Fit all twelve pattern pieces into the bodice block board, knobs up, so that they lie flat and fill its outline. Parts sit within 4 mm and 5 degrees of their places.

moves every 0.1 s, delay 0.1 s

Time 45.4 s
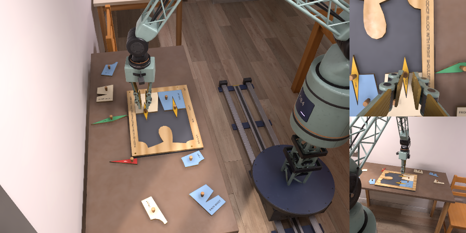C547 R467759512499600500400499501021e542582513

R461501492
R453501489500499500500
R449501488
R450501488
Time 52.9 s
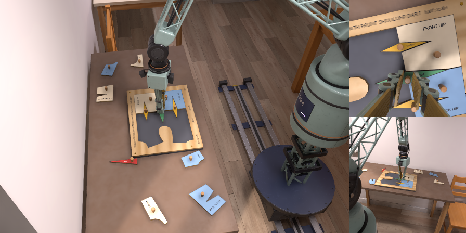C547 R488769516500600500518500598022e543580515

R500494500
R500487500
R500481500
R501480498
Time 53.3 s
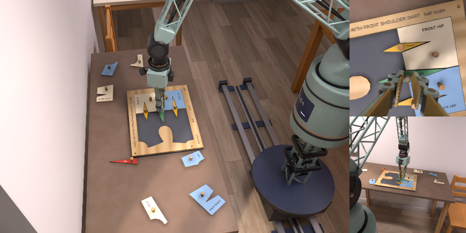C547 R488765516500600500518500598021e545578515

R502485493
R505492487
R509498476
R513499467500499500500
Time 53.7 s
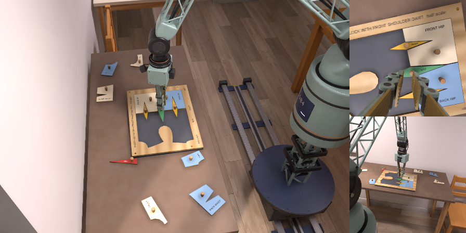C547 R489759511500600500518500598021e548573513

R517499458
R518500453
R519500451500499499500
R519500451
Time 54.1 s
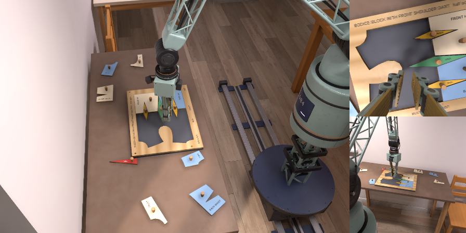C547 R497759492499600501517499598021e551570501

R520501450499499499500
R520501450
R520500451498499499500
R520499451
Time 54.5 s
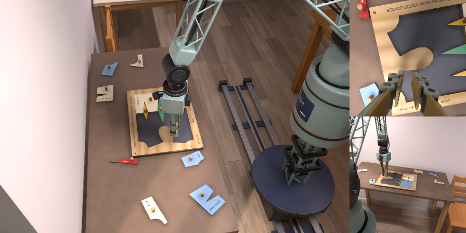C547 R505759470499600501516499599021e555569484

R519500451499499499500
R519500450499498499500
R519500450
R519500451
